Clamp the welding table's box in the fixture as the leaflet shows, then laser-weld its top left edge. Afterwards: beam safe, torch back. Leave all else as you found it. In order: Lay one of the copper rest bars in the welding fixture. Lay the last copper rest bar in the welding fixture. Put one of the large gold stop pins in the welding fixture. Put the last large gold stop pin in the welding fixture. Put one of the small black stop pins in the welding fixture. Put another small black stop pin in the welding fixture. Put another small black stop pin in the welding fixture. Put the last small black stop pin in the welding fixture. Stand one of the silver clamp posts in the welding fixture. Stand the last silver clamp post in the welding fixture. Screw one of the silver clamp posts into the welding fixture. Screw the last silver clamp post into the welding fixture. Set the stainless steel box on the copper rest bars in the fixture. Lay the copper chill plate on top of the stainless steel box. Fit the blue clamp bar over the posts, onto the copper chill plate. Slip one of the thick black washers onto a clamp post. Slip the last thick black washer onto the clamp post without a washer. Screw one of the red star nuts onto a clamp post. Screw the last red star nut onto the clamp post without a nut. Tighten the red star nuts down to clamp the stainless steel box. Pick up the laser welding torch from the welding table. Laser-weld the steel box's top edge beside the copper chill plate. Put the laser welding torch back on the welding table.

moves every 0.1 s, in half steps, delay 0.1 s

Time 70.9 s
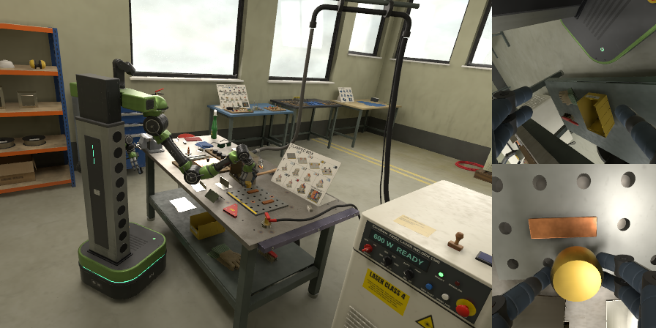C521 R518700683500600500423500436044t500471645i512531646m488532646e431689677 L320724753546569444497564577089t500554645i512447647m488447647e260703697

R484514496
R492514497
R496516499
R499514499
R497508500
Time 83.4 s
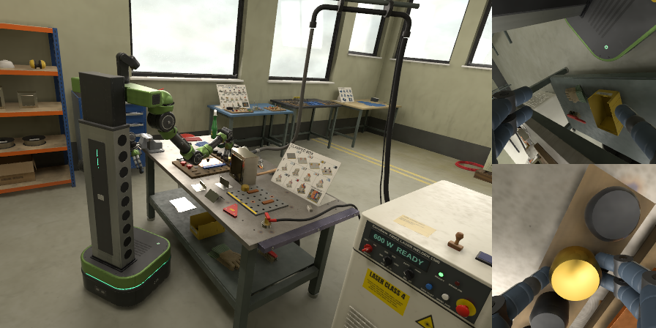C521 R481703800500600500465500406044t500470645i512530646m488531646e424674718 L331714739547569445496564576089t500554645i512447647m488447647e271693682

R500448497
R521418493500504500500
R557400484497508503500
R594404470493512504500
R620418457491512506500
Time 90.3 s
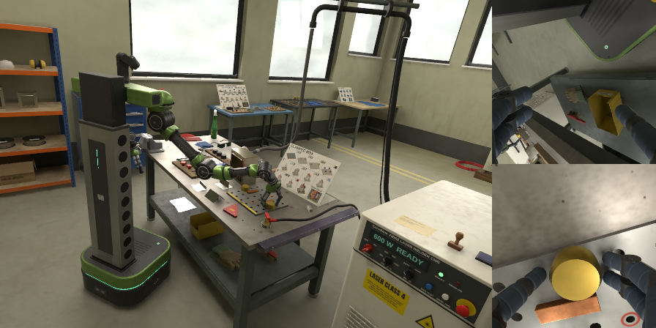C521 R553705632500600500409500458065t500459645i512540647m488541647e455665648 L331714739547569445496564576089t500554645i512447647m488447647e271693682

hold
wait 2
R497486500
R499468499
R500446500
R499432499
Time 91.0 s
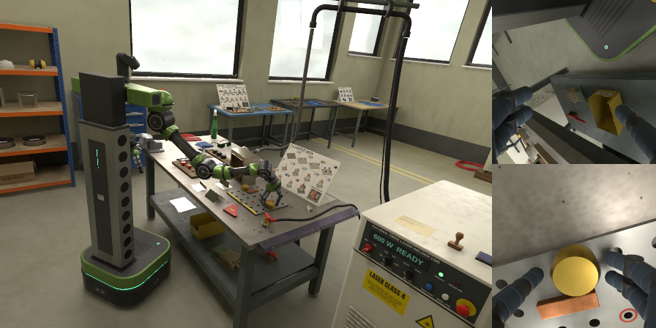C521 R553701632500600500409500458066t500458645i512541646m488541647e456664648 L331714739547569445496564576089t500554645i512447647m488447647e271693682

R497440500
R497460500
hold
hold
hold
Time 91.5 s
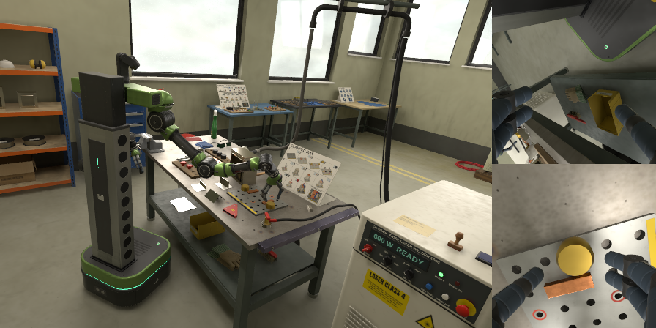C521 R553694632500600500409500458066t500458645i512541646m488541647e457662647 L331714739547569445496564576089t500554645i512447647m488447647e271693682

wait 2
R505486534492480497500t500503500i500496500m500496500
R512474570483458491500t500508500i500494500m500494500
R519460609475434488500t500503500i500497500m500497500
R519454626471422484500t500509499i500493499m500493499
R519450638469416482500t500498500i500501500m500501500
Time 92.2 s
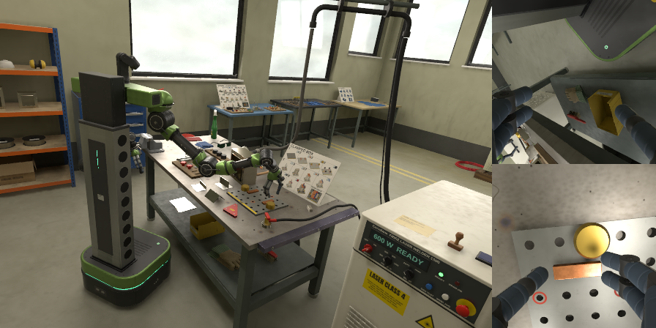C521 R556688647507599489426498432055t500464645i512536646m488536647e459662655 L331714739547569445496564577089t500554645i512447647m488447647e271693682

R515450639469414480500i500501500m500501500
R513448640469414480500
R509448639469416477500
R506448639471416475500
R502450637472416474500
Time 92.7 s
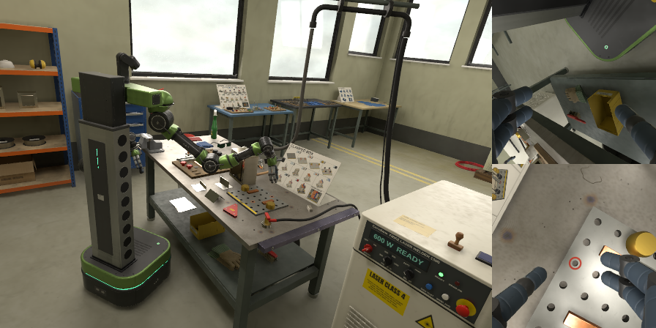C521 R560678676533592479478486403058t500461645i512537646m488537646e460663669 L331714739547569445496564576089t500554645i512447647m488447647e271693682

R498450636472414474500
R496450634472414471500
R492452633472416471500
R488454631474416470500
R484456630474416470500
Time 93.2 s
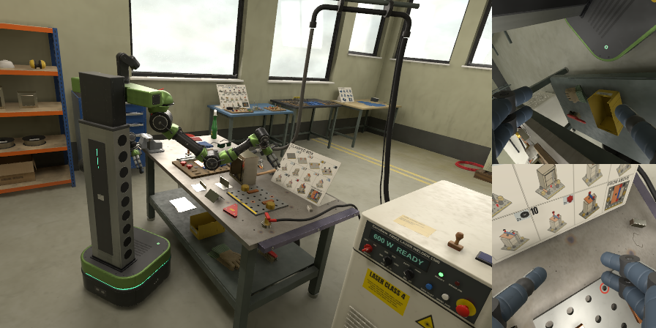C521 R560668704561578491532464412059t500461645i512537646m488537646e459663681 L331714739547569445496564576089t500554645i512447647m488447647e271693682

R479458628474416470500
R477462625474416467500
R472466624474416467500
R468470623474416467500
R464474621475416468500
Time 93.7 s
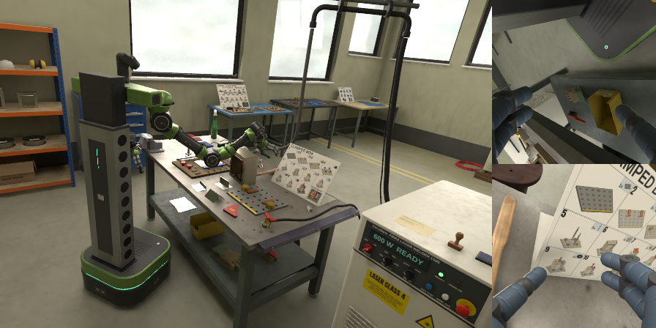C521 R556660732575563520564439453059t500461645i512537646m488537646e457662691 L331714739547569445496564576089t500554645i512447647m488447647e271693682

R458478618477416467500
R454482617477416467500
R449486614475416466500
R446490614475416466500
R440496611475416466500
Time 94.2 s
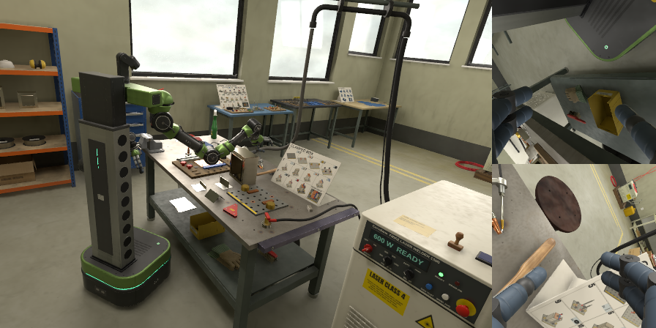C521 R546657757566552554559420505059t500461645i512537646m488537646e454661699 L331714739547569445496564576089t500554645i512447647m488447647e271693682

R436502606477416467500
R432506602475416468500
R426510599475416468500
R423514596475414466500
R419520592475414466500
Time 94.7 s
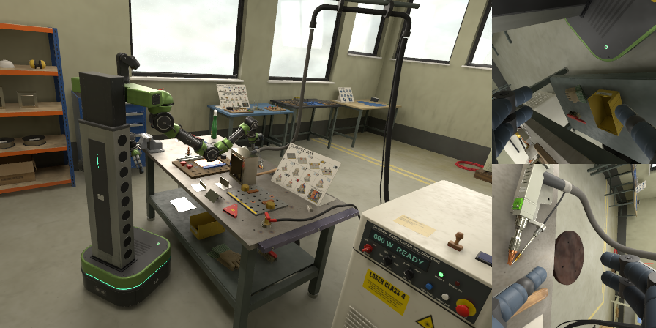C521 R532659780537552577522414547059t500461645i512537646m488537646e452659707 L331714739547569445496564576089t500554645i512447647m488447647e271693682

R416522589474416467500
R412524585474416467500
R411526581474416467500
R410530576474416467500
R408534572474416467500
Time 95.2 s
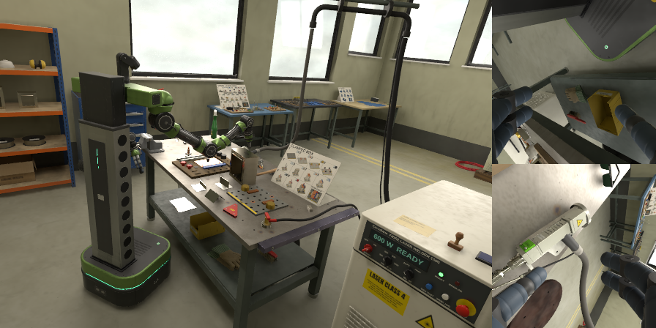C521 R514665798501562578468426559059t500461645i512537646m488537646e447657717 L331714739547569445496564576089t500554645i512447647m488447647e271693682

R405534569474416467500
R406532566474418467500
R406532563474418467500
R407532559474418464500
R406532558474418464500
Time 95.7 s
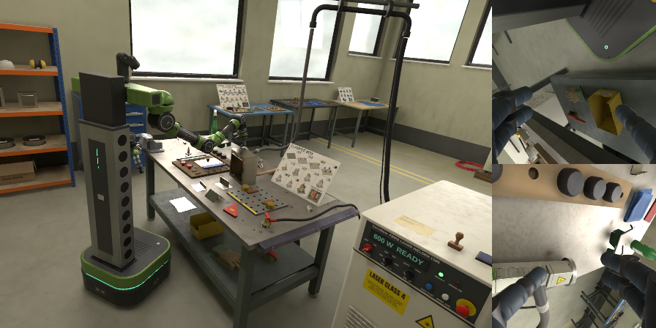C521 R494673812476579557422449537059t500461645i512537646m488537646e440654728 L331714739547569445496564576089t500554645i512447647m488447647e271693682

R406530558474418464500
R406528558474418464500
R406524558474418461500
R404522559475418460500
R403520563477420459500
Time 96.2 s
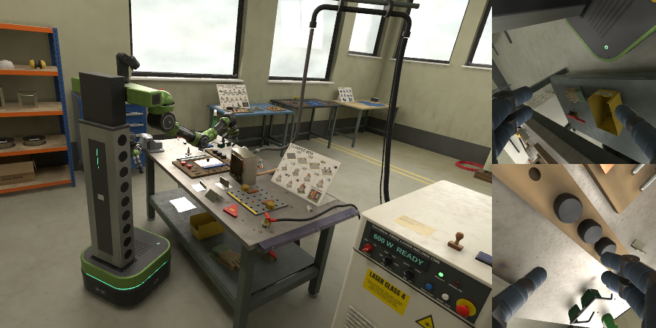C521 R474679824475594524403477489059t500461645i512537646m488537646e429650738 L331714739547569445496564576089t500554645i512447647m488447647e271693682

R400520566479420459500
R398520565481424460500
R403520561484430463500
R424530548488448470500
R446538533493464479500
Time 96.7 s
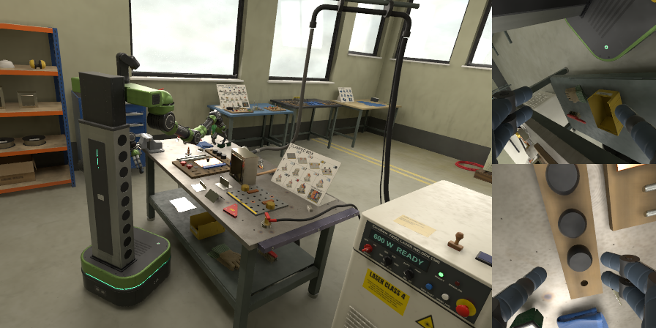C521 R455684836495600501418497442059t500461645i512537646m488537646e414648746 L330714739547569445496564576089t500554645i512447647m488447647e271693682

R471532516
hold
hold
hold
hold
hold
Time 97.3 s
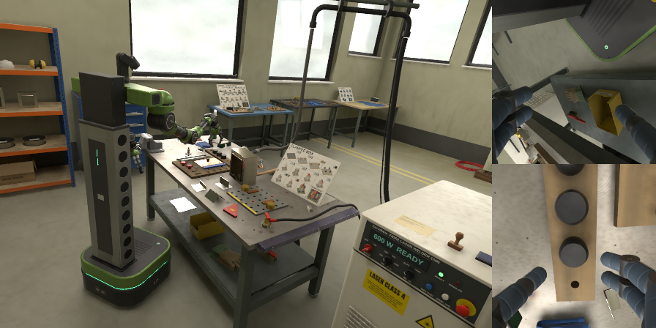C521 R451689839500600500423500436059t500461645i512537646m488537646e411650747 L330714739547569445496564576089t500554645i512447647m488447647e271693682

hold
R501500496
hold
R501500496
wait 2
R501532499
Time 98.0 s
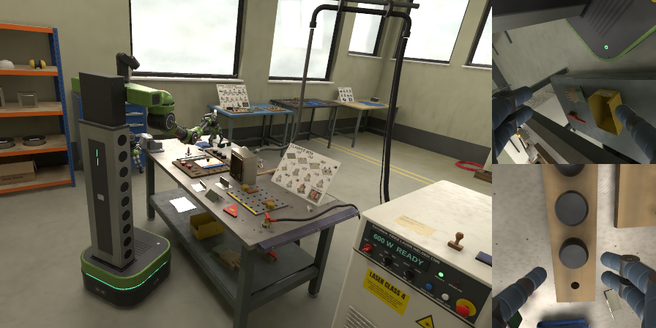C521 R452689838500600500423500436059t500461645i512537646m488537646e412650746 L330714739547569445496564576089t500554645i512447647m488447647e271693682

R503562500499498501500
R501582499
R501574499
R500548497
hold
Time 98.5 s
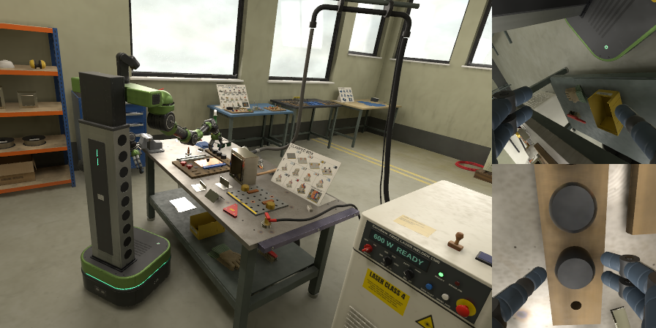C521 R452703838499600499423499436059t500461645i512537646m488537646e412651746 L330714739547569445496564576089t500554645i512447647m488447647e271693682

R499504499
hold
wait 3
Rt500505500i500495500m500495500
hold
Rt500505500i500495500m500495500
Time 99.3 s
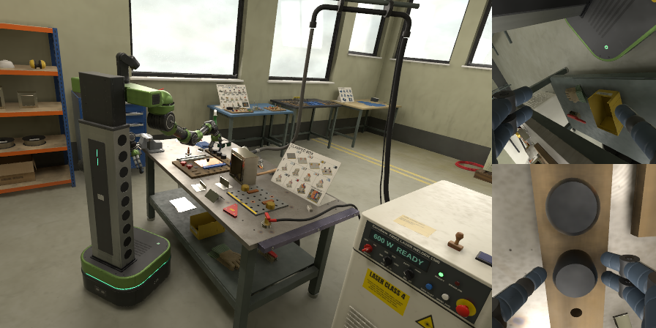C521 R452703839499600500423499436054t500464645i512535646m488535647e412652745 L330714739547569445496564576089t500554645i512447647m488447647e271693682

Rt500505500i500495500m500495500
Rt500505500i500495500m500495500
Rt500505500i500495500m500495500
Rt500505500i500495500m500495500
Rt500501500i500495500m500495500
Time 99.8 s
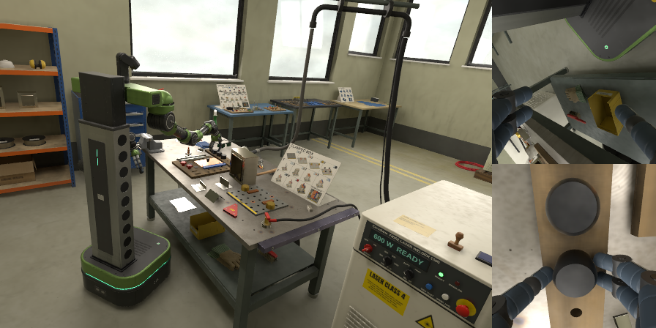C521 R452703839499600500423499436040t500471645i512528646m488528647e412652745 L330714739547569445496564576089t500554645i512447647m488447647e271693682

Rt500505499i500496499m500496499
Rt500519494i500487496m500486496
Rt500530487i500478492m500477492
Rt500533485i500475491m500474491
R500478497i500474491m500473490
R499446496
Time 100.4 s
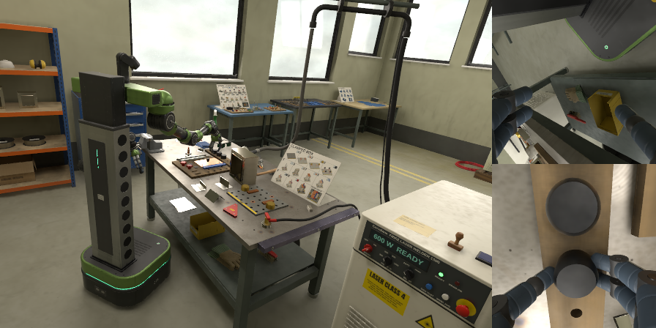C521 R452703839499600499423499436035t500474644i512526646m488527646e412652745 L331714739547569445496564576089t500554645i512447647m488447647e271693682

R492408480
R480382450
R469378422
R465386406
R469410419
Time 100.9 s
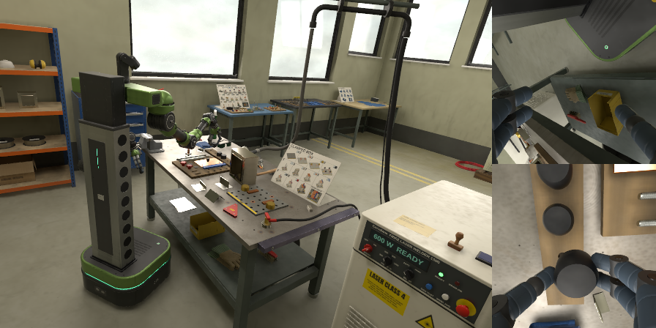C521 R448682829500600500423500436035t500474644i512526646m488527646e410659741 L330714739547569445496564576089t500554645i512447647m488447647e271693682

R481446449
hold
hold
R500496497
hold
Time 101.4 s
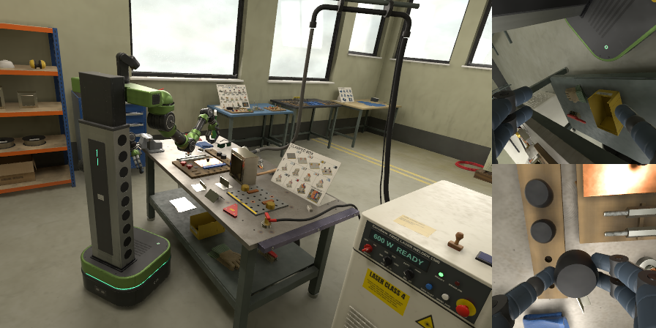C521 R446676822499600500423499436035t500474644i512526646m488527646e409662739 L331714739547569445496564576089t500554645i512447647m488447647e271693682

hold
R499488499e500490503 L499492499e501494501
R499476499e499476501 L499478499e501480501
R499458499e500460503 L499460499e500462503
R500440497e500446503 L500444497e501452504
R499430496e501440504 L500434497e501448507
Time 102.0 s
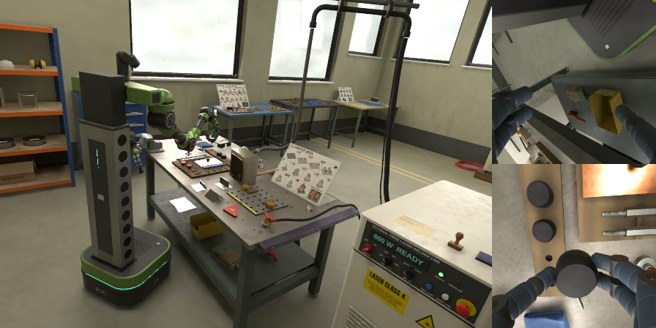C521 R446672822499600499423499436035t500474644i512526646m488527646e409656739 L330710739547569445496564576089t500554645i512447647m488447647e271688682

R500430497e501438504 L500434497e503448509
R499436499e500442503 L499440499e503448506
R499442499e500444503 L499446499e503448503
R499446499e500446500 L500450500e501448501
R499446499e500446500 L499448499e501448501
